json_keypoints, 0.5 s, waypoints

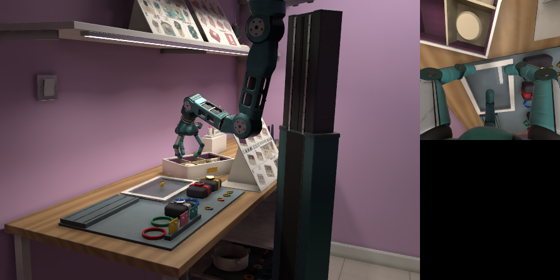R 241 -346 121, 0 -1 -100, -5 100 -1, 59, tips 0 -38 144, 32 19 144, -33 19 144. Base. Camera 783 1263 489, -37 -91 -17, -93 37 2
{"arm": {"points": [240.4, -345.5, 240.9, 242.6, -385.7, 121.2, 238.7, -306.9, 120.7], "thumb": [0.0, -37.8, 144.1], "index": [32.4, 18.7, 144.2], "middle": [-32.8, 19.0, 144.3]}, "base": [0.0, 0.0, 0.000]}

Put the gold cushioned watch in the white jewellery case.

{"arm": {"points": [191.2, -228.8, 227.3, 202.6, -266.1, 107.2, 181.3, -190.4, 107.4], "thumb": [0.0, -37.4, 143.3], "index": [32.5, 19.2, 144.3], "middle": [-33.0, 18.5, 144.3]}}
